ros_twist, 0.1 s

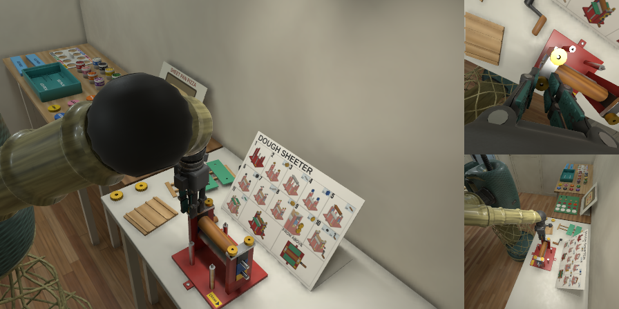R 588 -154 192, 0 0 -100, 43 -90 0, 21. Base. Camera 342 -882 913, 36 73 -58, 91 -42 3

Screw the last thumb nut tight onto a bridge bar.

twist: {linear: {x: 0.000, y: 0.000, z: 0.000}, angular: {x: 0.02, y: 0.00, z: -2.00}}
gripper: {position: 0.015}
cmd_vel: {linear: {x: 0.000, y: 0.000}, angular: {z: 0.00}}
